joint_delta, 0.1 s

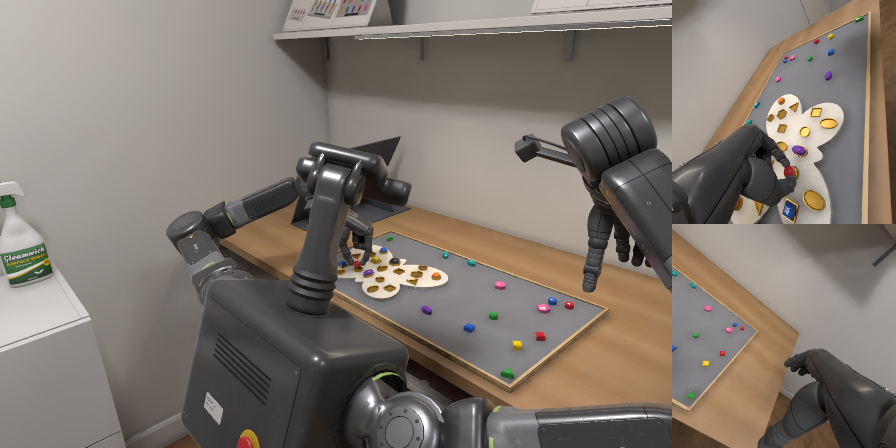R joints 151 60 -68 110 -80 112 -128, 436 -275 245, 0 0 -100, 100 0 0, 96, tips 15 -12 123, 21 106 124, 4 106 125, -13 107 122, -28 104 102. L joints 123 81 -79 114 108 -73 -9, 489 309 46, 0 0 -100, -70 71 0, 5, tips 15 -32 124, 16 -60 125, 6 -44 65, -11 -42 58, -22 -41 53. Torso joints 70. Base. Camera -215 -515 561, 58 73 -36, 77 -63 -6

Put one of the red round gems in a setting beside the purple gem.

L501500501501498500506495t501492498i501507498m500500500r500500500l500500500
